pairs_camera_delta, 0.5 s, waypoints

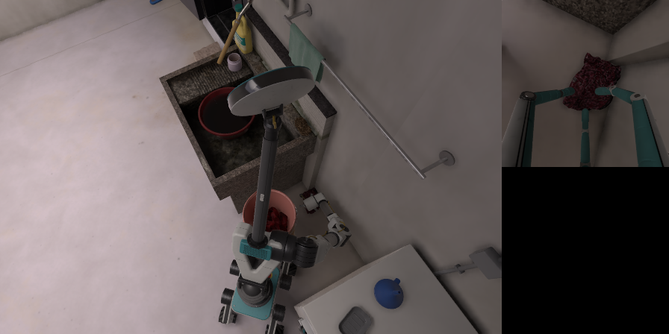R 433 270 2199, 18 12 98, 95 -29 -13, 48, tips 0 -31 199, 26 15 199, -26 15 198. Base. Camera 2230, -9 -42 -90

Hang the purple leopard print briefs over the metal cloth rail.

position x=+17 y=+22 z=+50 rotation rx=-2.9 ry=+1.6 rz=+7.3 grip=+7 thumb thumb_x=+0 thumb_y=-2 thumb_z=+1 index index_x=+4 index_y=+2 index_z=+1 middle middle_x=-4 middle_y=+2 middle_z=+1 | base forward=+0 left=+0 turn_left=+0.0
